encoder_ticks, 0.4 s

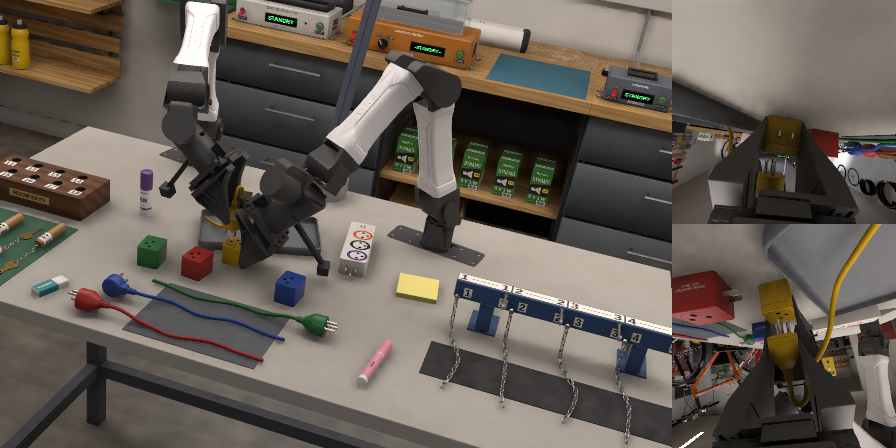R joints 30 22 94 38 44 -56, 393 1 91, -9 77 -63, -99 -12 -1, 35. L joints 27 16 121 9 54 -41, 387 49 13, 15 -73 -67, 98 19 1, 40. Camera 1614 781 819, -81 -37 -45, -47 87 13
2387,2295,3115,2485,2553,1407,35,2355,2229,3424,2149,2668,1580,40

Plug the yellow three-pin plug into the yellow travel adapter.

2395,2300,3129,2455,2559,1428,25,2355,2229,3424,2149,2668,1580,30
